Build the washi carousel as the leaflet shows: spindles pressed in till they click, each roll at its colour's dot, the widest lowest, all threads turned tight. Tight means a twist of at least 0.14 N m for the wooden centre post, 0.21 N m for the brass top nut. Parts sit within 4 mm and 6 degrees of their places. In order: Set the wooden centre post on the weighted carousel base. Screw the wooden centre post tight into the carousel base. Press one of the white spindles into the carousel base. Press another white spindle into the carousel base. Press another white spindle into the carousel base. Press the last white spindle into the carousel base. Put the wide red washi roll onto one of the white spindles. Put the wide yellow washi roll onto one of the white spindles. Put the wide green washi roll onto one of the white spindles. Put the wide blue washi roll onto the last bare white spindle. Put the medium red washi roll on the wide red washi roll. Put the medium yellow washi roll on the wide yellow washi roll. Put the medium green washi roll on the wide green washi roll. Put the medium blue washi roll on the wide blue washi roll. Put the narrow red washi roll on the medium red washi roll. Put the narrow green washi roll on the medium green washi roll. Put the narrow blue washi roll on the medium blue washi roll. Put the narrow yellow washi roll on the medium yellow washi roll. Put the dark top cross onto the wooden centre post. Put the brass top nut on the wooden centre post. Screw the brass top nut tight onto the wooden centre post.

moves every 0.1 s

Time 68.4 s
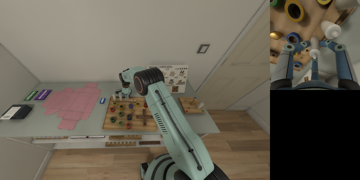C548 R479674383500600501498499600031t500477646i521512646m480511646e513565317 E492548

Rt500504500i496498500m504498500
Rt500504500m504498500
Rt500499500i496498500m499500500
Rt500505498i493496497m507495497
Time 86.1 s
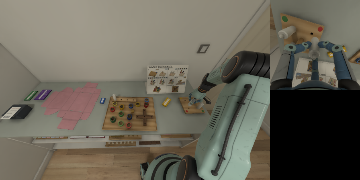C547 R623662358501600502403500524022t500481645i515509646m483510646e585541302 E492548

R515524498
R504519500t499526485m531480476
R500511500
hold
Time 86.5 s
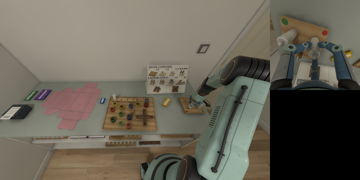C548 R626668358501600503403501524022t500481645i515509646m483510646e589547304 E492548

hold
hold
R499501500
R499503501
R500504501
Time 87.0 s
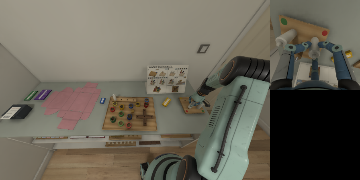C548 R626669358501600503403501524022t500481645i515509646m483510646e589547305 E492548

R500505500
R500505500
R500505500
R500506500
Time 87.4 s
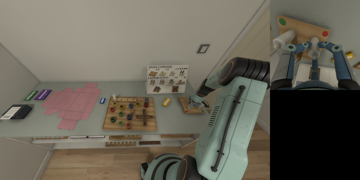C548 R626672358502600503403501524022t500481645i515509646m483510646e589548306 E492548

R500506500
R500505500
R500505500
R500506500
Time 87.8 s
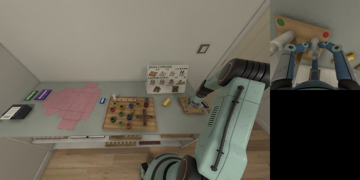C548 R626674358501600503403501524022t500481645i515509645m483510646e590550306 E492548

R500506500
R500508500
R500511500t499526485i472481478
R500513500t500525485i470482476m532482476
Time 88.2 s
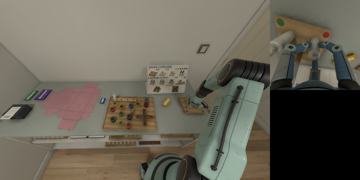C547 R626674359502600503403501524021t500481645i515509645m483510645e590550307 E492548

R500500500
R500500500
hold
hold
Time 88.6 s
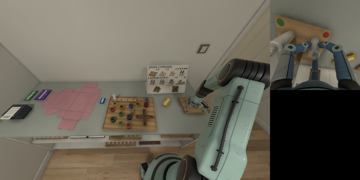C547 R626674358502600503403501524021t500481645i515509645m483510645e590550307 E492548

hold
hold
R500499499
R500498499
R500497500
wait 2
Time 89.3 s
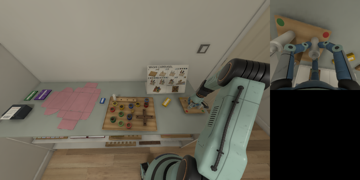C548 R626674358501600503403501524021t500481645i515509645m483510645e590550306 E492548

Rt500513494i483490490m518490490
R500496499t500500499i499500500m501500500
R500494499t500498500i502501500m498501500
R500490500t500496500i503502500m497502500
R500481500t500493500i507504499m494503499
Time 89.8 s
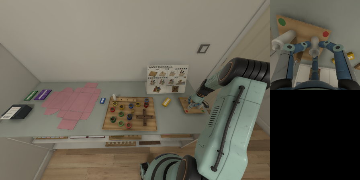C548 R626671358502600503403501524028t500478645i517511646m481512646e589548306 E492548

R498474500t500492501i509505500m494503500
R490466501t500496501i507503501
R478464502
R464472505499499500500
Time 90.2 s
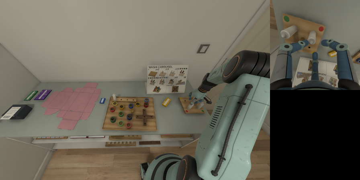C548 R621657359502600503403501524042t500471646i525514646m475514646e583539301 E492548

R455486507499498500500
R450495508499498500500t500499500
R449498508500498500500
R448500507500497501500
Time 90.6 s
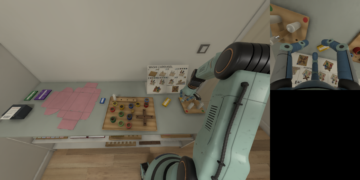C548 R600654362503600502402502521042t500471646i526514647m475515646e572534300 E492548

R448500507500497501500
R449501507500497501500
R449500508499497501500
R449500508499497501500
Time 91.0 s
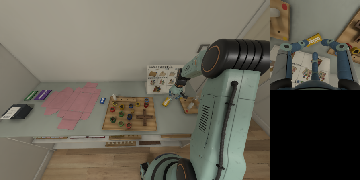C548 R577654365502600502401501516043t500470646i526514647m475515646e561533301 E492548

R448500508500497500500
R449500507500497500500
R449500507500496501500
R449500508500496501500
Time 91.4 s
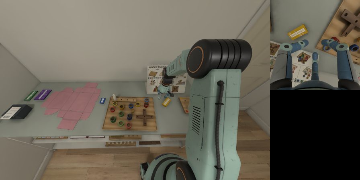C548 R554654368502600501401502511043t500470646i526514647m475515646e551533303 E492548

R449500508500497501500
R448501507500497501500
R449501507500496501500
R449500508500496501500
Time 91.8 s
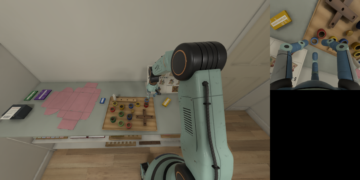C548 R530654372501600501400501506043t500470646i526514647m475515646e540536305 E492548

R449500508500497501500
R448500507500497501500
R449500507500496501500
R449501508500496501500
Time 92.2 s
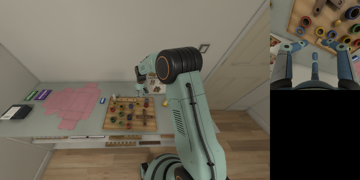C548 R507654375501600501400501500043t500470646i526514647m475515646e529541307 E492548

R449501508500497501500
R448500508500497500500
R448500508500497500500
R447501508500497501500
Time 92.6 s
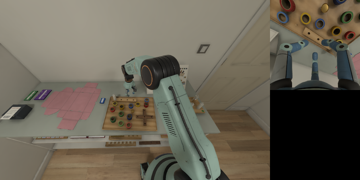C548 R485654378501600501400501496043t500470646i526514647m475515646e518550310 E492548

R447501508500497501500
R448501508
R449502507500498501500
R453505507501498501500
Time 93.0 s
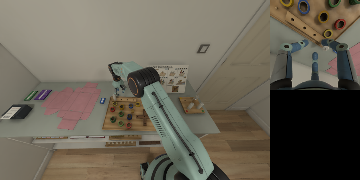C548 R461654381501600500400501492043t500470646i526514647m475515646e506564312 E492548

R461509506
R472512505500499501500
R484512503
R493508501
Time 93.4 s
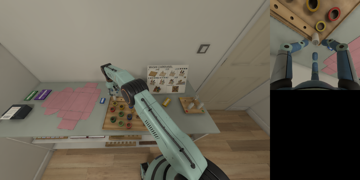C548 R449658383500600500400500491043t500470646i526514647m475515646e498580314 E492548

hold
hold
hold
R500512501
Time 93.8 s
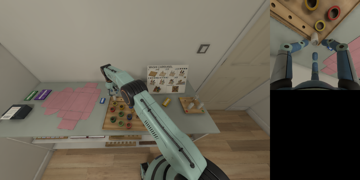C548 R448659383500600500400500491043t500470646i526514647m475515646e498580314 E492548

R501523502
R501528501
R500527501
R500522500
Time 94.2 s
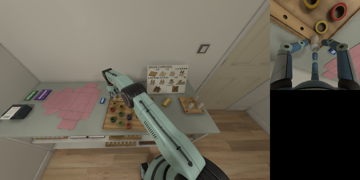C548 R448669384500600500400500491043t500470646i526514647m475515646e497587315 E492548

R500514500
R500507500501500500500
hold
hold
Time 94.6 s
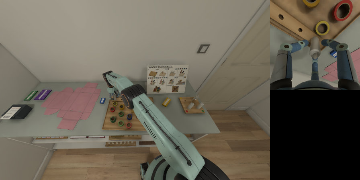C548 R448674384500600501400500491043t500470646i526514647m475515646e497588315 E492548

Rt500504500i496498500m503498500
hold
Rt500504500i495498500
Rt500504500i495498500m503498500
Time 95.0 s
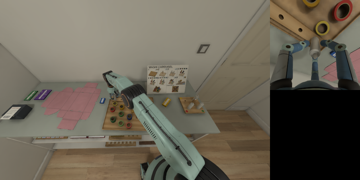C548 R448674384500600501400500491035t500474646i522513647m478513646e497588315 E492548

Rt500504500i496498500m503498500
Rt500504500i496497500m503498500
Rt500504500i496497500m503498500
Rt500504501i495497500m503498501
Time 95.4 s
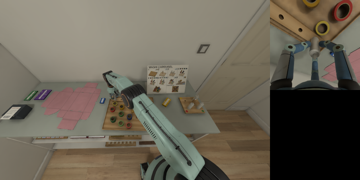C548 R448674384500600501400500491028t500478646i518511647m480511646e497588315 E492548

Rt500499500i500500499m503498500
R500500500t500505498i493496497m505497498
Rt500516492i480488488m518490489
Rt500522489i473484483m524486484
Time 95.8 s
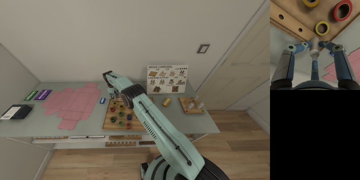C548 R448674384500600501400500491025t500479647i517510647m482510646e497588315 E492548

Rm523487485
Rt500520490i475485484
hold
hold
R500489500
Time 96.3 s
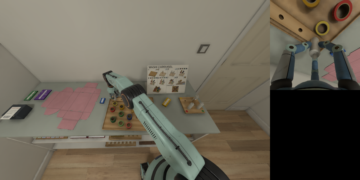C548 R448674384500600501400500491022t500481646i516510646m483509645e497588315 E492548

R503478500
R515471500500499500500
R530471499
R543477499t500521489i474483482m524487485
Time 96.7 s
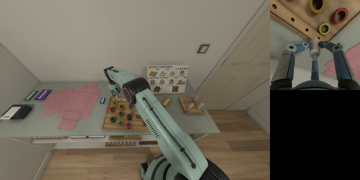C548 R453665384500600501401500490022t500481646i516510646m483509645e502574314 E492548

R550488498500499500500t500523487i471482479m527485482
R552495498t500526485i469480476m530484479
R553497499499498499500t500527484i467479474m531483477
R552498499
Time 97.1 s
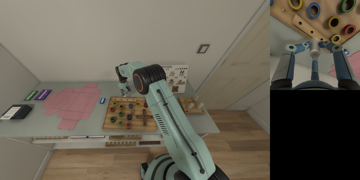C547 R477660383500600501401500488022t500481646i516510646m484510645e514558314 E492548

R553498499500499499500t500524486i470481477m528484480
R552498498500498499500t500525486i469480476m529483479
R552499498t500524486i470480477m528484480
R551499499499498500500t500522488i473482480m526486483
